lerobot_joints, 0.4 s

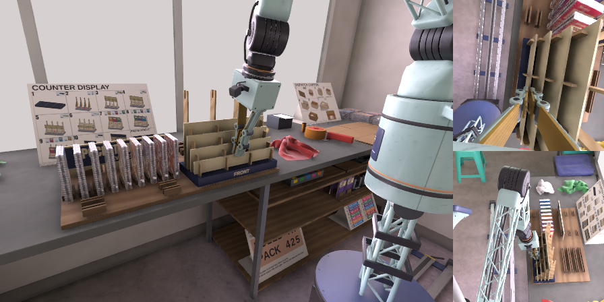R joints -41 45 129 -85 14 65, 547 343 101, 22 -12 -97, 84 -48 26, 4. Torso joints 251. Base. Camera 258 1009 354, 42 -84 -34, -89 -46 4
{"j1.pos": -41.0, "j2.pos": 44.7, "j3.pos": 128.9, "j4.pos": -84.7, "j5.pos": 13.9, "j6.pos": 64.6, "grip.pos": 2, "t1.pos": 251.4, "forward.pos": 0.0, "left.pos": 0.0, "turn_left.pos": 0.0}

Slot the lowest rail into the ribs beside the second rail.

{"j1.pos": -42.4, "j2.pos": 45.7, "j3.pos": 129.2, "j4.pos": -91.4, "j5.pos": 16.4, "j6.pos": 72.7, "grip.pos": 0, "t1.pos": 251.3, "forward.pos": 0.0, "left.pos": 0.1, "turn_left.pos": 0.0}
